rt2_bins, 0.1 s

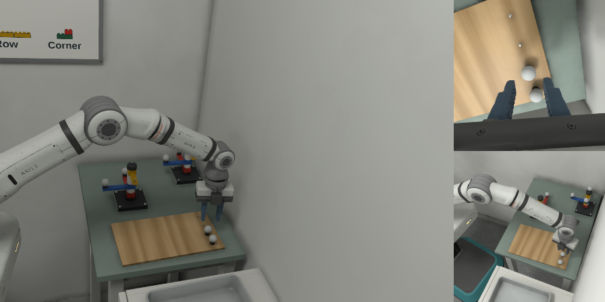R 718 213 83, 0 0 -100, 100 -1 0, 36. Camera 438 -899 968, 23 84 -49, 97 -18 14

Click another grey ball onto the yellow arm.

0 127 128 120 128 128 128 171
